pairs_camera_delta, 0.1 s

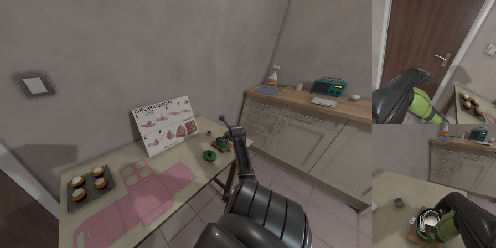R 243 97 807, -34 53 77, 76 -33 57, 19, tips 15 23 124, 15 69 125, 7 45 62, -10 43 56, -22 42 51. L -484 325 72, 11 -5 99, 97 24 -10, 96, tips 15 12 123, 21 -106 124, 4 -106 125, -13 -107 122, -28 -104 102. Base. Head -51 31. Camera 562, 0 -86 -51

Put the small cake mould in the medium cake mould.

R: position x=+0 y=+1 z=+1 grip=-14 thumb thumb_x=+0 thumb_y=+1 thumb_z=+0 index index_x=+0 index_y=-1 index_z=+0 middle middle_x=+0 middle_y=-1 middle_z=+1 ring ring_x=+0 ring_y=+0 ring_z=+0 little little_x=+0 little_y=+0 little_z=+0 | L: position x=+0 y=+0 z=+0 rotation rx=+0.0 ry=+0.0 rz=-0.1 | base forward=+0 left=+0 turn_left=+0.0 | head pan=+0.1 tilt=+0.0
